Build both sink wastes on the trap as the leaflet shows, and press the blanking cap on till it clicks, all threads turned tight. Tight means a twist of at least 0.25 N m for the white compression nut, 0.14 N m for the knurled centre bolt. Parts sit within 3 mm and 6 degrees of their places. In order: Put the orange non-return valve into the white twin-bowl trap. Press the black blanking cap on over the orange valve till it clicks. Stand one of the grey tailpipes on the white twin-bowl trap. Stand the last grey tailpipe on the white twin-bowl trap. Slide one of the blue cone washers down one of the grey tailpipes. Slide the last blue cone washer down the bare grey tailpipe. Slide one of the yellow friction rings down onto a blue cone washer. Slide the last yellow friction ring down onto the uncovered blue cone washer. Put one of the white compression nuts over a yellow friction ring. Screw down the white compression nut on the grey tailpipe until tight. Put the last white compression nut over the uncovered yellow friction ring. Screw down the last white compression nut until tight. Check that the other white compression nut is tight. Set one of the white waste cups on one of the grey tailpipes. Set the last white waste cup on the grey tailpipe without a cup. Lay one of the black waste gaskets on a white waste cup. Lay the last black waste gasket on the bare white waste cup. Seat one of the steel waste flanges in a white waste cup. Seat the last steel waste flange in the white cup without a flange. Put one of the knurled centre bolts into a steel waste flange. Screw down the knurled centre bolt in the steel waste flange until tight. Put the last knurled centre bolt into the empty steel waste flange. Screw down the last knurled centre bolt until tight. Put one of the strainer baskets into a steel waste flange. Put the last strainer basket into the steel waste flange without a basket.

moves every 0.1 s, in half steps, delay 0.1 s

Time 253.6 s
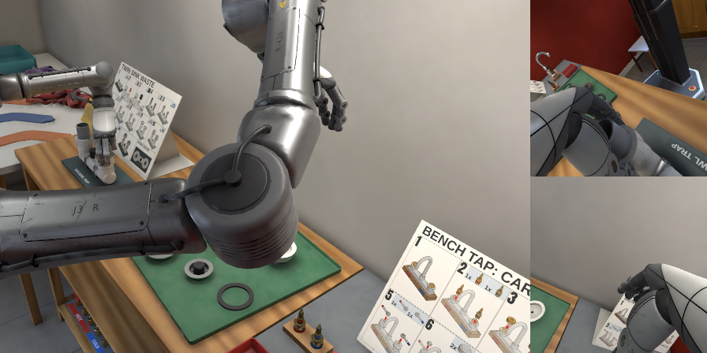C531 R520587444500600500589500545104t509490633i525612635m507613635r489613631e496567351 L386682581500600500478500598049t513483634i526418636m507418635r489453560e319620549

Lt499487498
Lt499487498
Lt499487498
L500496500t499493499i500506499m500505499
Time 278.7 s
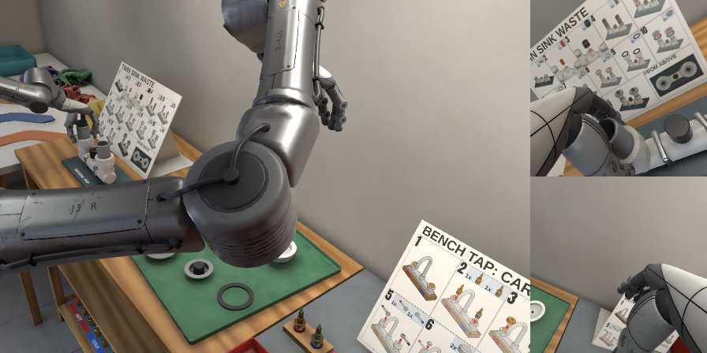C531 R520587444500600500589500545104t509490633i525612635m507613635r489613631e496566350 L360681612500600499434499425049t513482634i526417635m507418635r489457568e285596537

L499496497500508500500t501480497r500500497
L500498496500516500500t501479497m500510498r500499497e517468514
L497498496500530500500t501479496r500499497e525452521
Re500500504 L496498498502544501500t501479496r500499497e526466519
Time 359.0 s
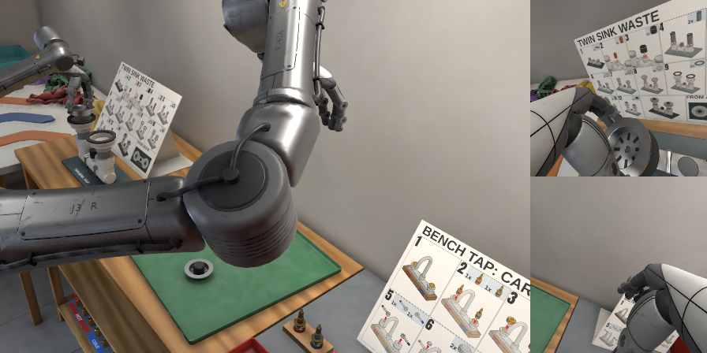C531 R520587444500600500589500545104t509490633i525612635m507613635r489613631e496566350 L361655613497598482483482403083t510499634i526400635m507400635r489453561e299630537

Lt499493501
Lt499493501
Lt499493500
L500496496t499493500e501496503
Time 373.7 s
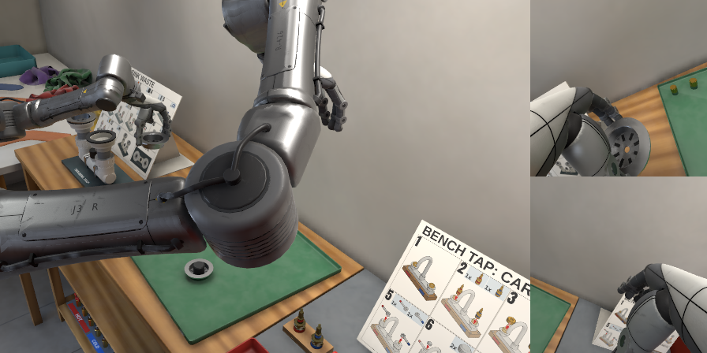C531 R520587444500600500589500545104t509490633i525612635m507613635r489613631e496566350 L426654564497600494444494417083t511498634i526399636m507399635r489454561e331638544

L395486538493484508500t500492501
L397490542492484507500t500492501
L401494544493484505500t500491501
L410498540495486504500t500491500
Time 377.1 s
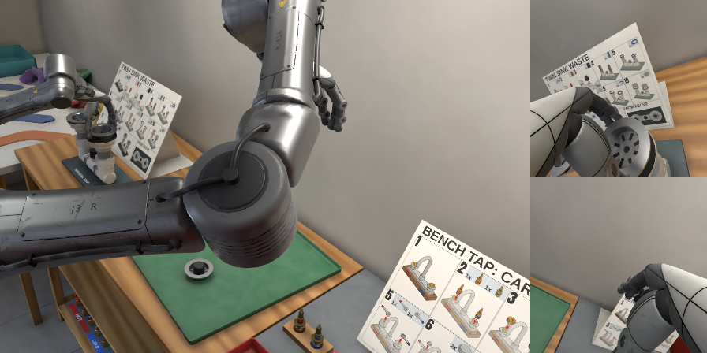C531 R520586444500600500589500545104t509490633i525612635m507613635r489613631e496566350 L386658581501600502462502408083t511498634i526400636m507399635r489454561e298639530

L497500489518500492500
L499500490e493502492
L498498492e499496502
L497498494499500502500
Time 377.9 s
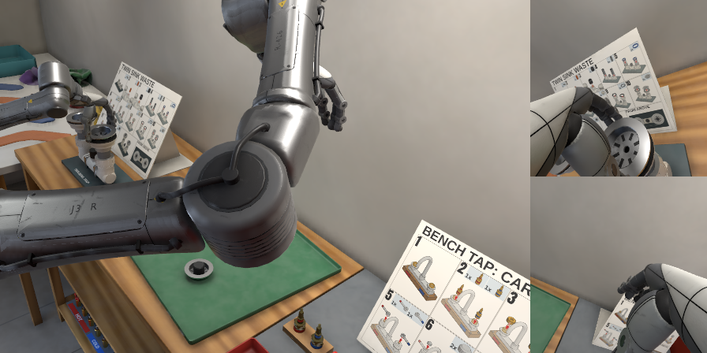C531 R520586444500600500589500545104t509490633i525612635m507613635r489613631e496566350 L386659580503600506462506408083t511498634i526400636m507399635r489454561e295642526

L500502500
L500504500497500501500
L499508497
L499506497
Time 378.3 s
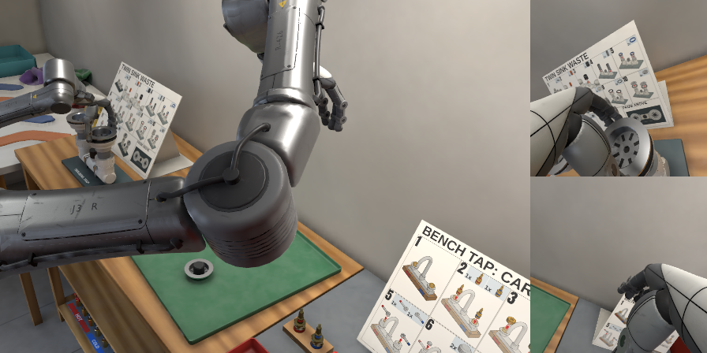C531 R520587444500600500589500545104t509490633i525612635m507613635r489613631e496566350 L386661581500600501462501408083t511498634i526400636m507399635r489454561e297640528

L499506497
L499504497
hold
hold
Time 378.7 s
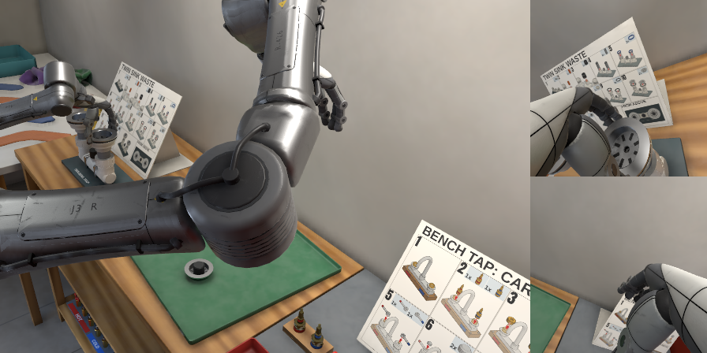C531 R520587444500600500589500545104t509490633i525612635m507613635r489613631e496566350 L386663581500600501462501408083t511498634i526400636m507399635r489454561e297641528

hold
Lt500496500i500501500m500502500
L499498497t500501500i500501500m500501500
Li500499500m500499500
Lm500499500
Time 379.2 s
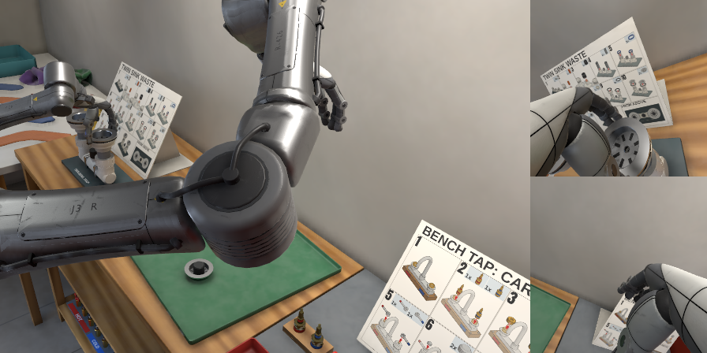C531 R520587444500600500589500545104t509490633i525612635m507613635r489613631e496566350 L386663581500600501462501408085t510500633i526399636m507398635r489454561e297641528

Lt500500501i500498500m500498500
Lt500501500
Lt499505500i500495500m500495500
Lm500496500r500502505
Lr500501506
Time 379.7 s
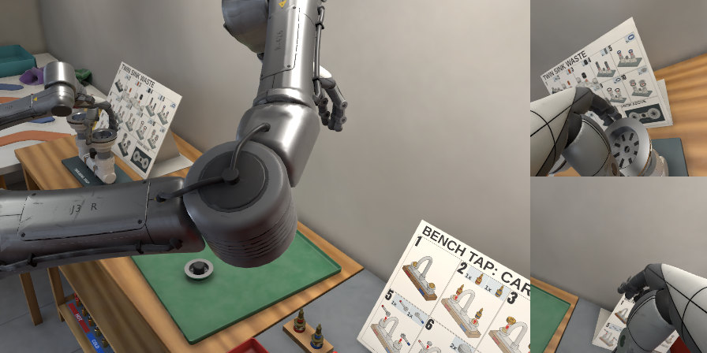C531 R520587444500600500589500545104t509490633i525612635m507613635r489613631e496566350 L386663581500600501462501408093t510503634i526395636m507394636r489454561e297641528

Lr500501506
Lr500501506
hold
hold
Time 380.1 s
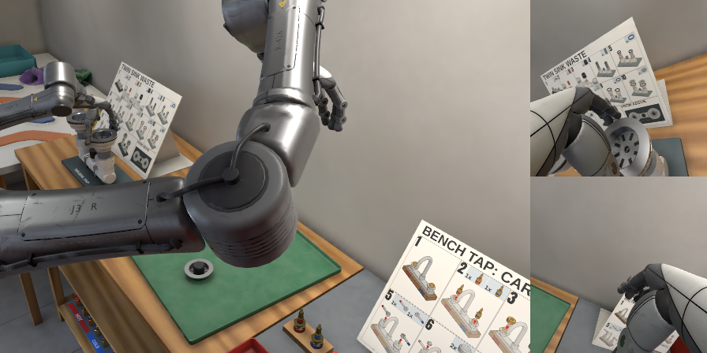C531 R520587444500600500589500545104t509490633i525612635m507613635r489613631e496566350 L386663581500600501462501408096t509505634i526393636m507393635r489456569e297641528

L499484497r500500501
L502470496t500498500m500501500r500500501
L515458494t501495500i500503500m500505500
L533454490500502500500t501492500i500507500m500508500
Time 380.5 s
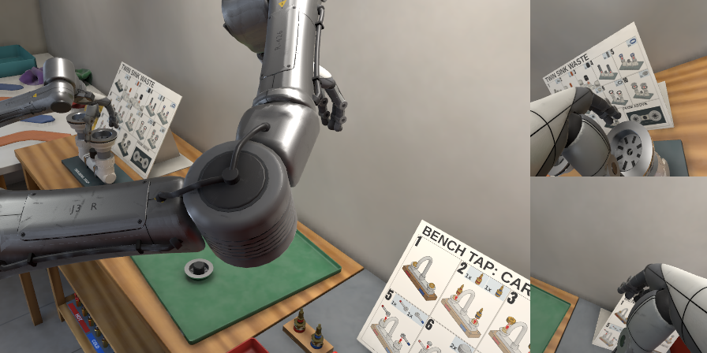C531 R520587444500600500589500545104t509490633i525612635m507613635r489613631e496566350 L387659580501600501462501408095t510504634i526393636m507393635r489457571e297640529

L561452485500504500500t502490500i500510499m500510500
L584454480500506500500t502490500i500509499m500511500
L597460478500508500500t502489500i500509500m500511500
L602466476500508500500t502489500i500509500m500511500
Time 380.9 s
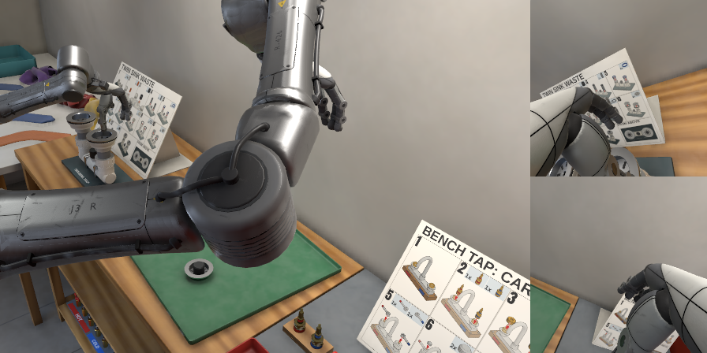C531 R520587444500600500589500545104t509490633i525612635m507613635r489613631e496566350 L401650578500600501459501409071t512492634i526405635m507406635r489457571e308637537

L605468475498508499500t502489500i500511500m500511500
L605470475499508497500t502490500i500511500m500511500
L607474476501508498500t501491500i500511500m500511500
L607480479501506498500t501491500i500511500m500505500
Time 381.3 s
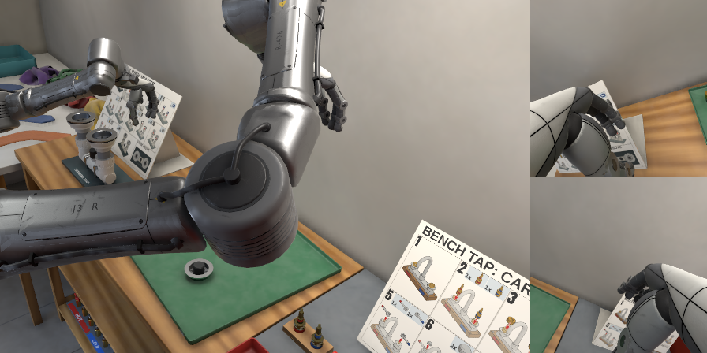C531 R520587444500600500589500545104t509490633i525612635m507613635r489613631e496566350 L423644573500600501454501411044t514479634i526418635m507420636r489457571e329634546

L609486480499506497500t500498500i500505500m500505500
L609498480499506497500t500498500i500504500
L607512479501506498500
L606524478501506498500t501491498i499506499m500505498r500500498
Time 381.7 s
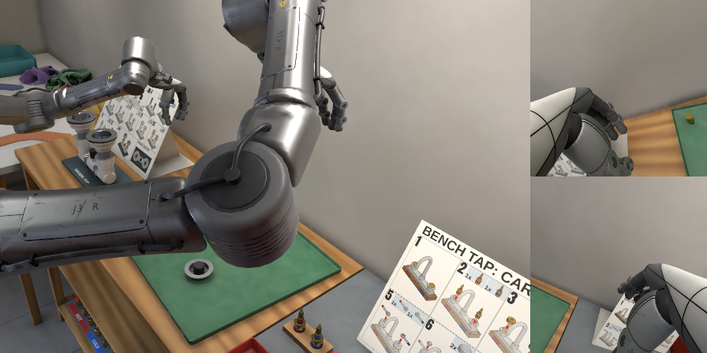C531 R520587444500600500589500545104t509490633i525612635m507613635r489613631e496566350 L447643570500600500450500413032t514474634i526426636m507426636r489457571e351632548

L601538478501506498500t500499500i500501500m499500500r499500500e584508480
L597550478501506498500t500498500i500501500m500502500r499500500
L594556478501506498500t499503501i500497500m500498501r500500501
L590560477t500501501i500498500
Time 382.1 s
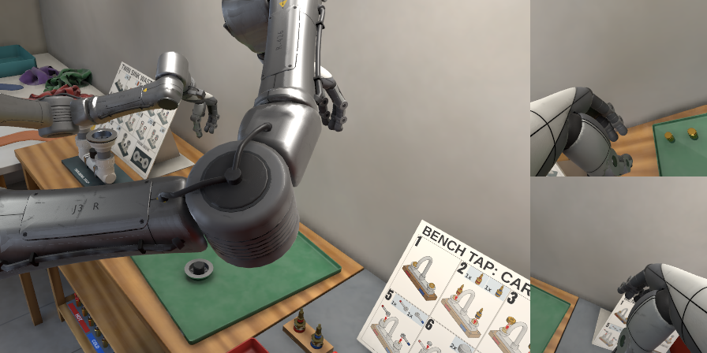C531 R520587444500600500589500545104t509490633i525612635m507613635r489613631e496566350 L468651566499600500447500415027t515471634i526428635m507428635r489457571e370634544

L584568475499504497500
L577576476499504497500
L567584477502504496500
L554586480
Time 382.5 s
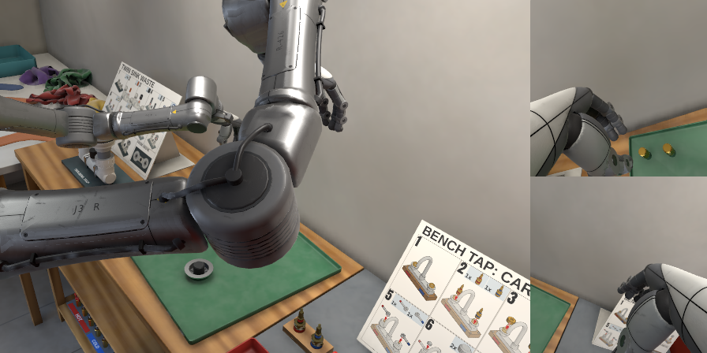C531 R520587444500600500589500545104t509490633i525612635m507613635r489613631e496566350 L486666561499600499444499417029t515472634i526427635m507427635r489457571e384637537

L538580484501502498500
L527570488e523516474
L515554493
L505538496
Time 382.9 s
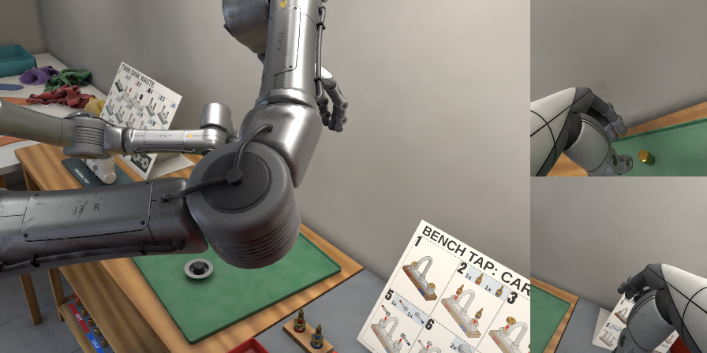C531 R520587444500600500589500545104t509490633i525612635m507613635r489613631e496566350 L494681559499600500443500418029t515472634i526427635m507427635r489457571e391641530

L499520497
L496508498
hold
hold
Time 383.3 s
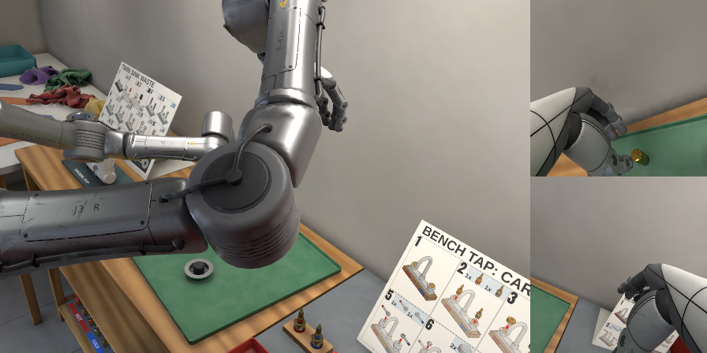C531 R520587444500600500589500545104t509490633i525612635m507613635r489613631e496566350 L495685558500600500443500418029t515472634i526427635m507427635r489457571e391643529

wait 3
L496498500
hold
L497498501
hold
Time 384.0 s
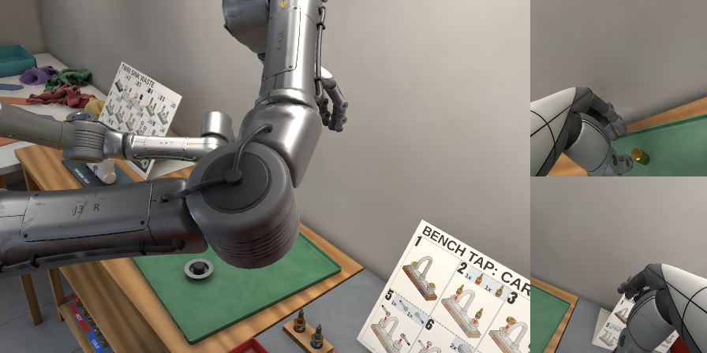C531 R520587444500600500589500545104t509490633i525612635m507613635r489613631e496566350 L495685558500600500443500418029t515472634i526427635m507427635r489457571e391643529

hold
L499508497
L499520497
L496534498
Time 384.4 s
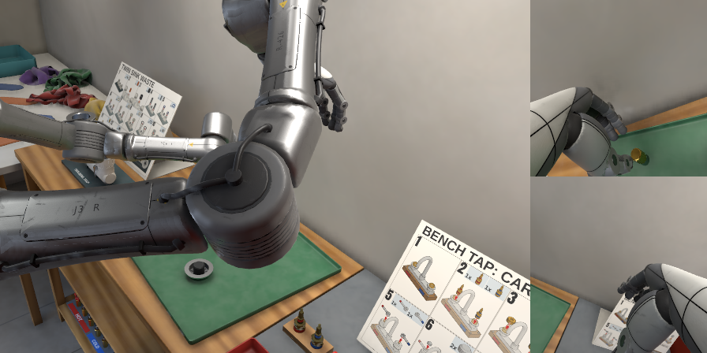C531 R520587444500600500589500545104t509490633i525612635m507613635r489613631e496566350 L495687558500600500443500418029t515472634i526427635m507427635r489457571e391643529

L498540499
L498538499
L498530499
L496522498
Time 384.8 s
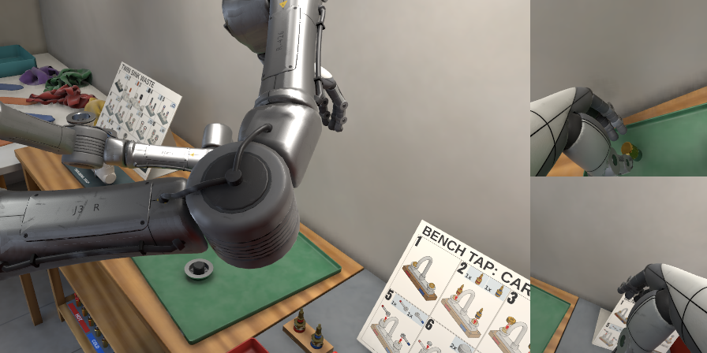C531 R520587444500600500589500545104t509490633i525612635m507613635r489613631e496566350 L495695559500600500443500418029t515472634i526427635m507427635r489457571e391646526

L497516496
hold
L498500499
hold
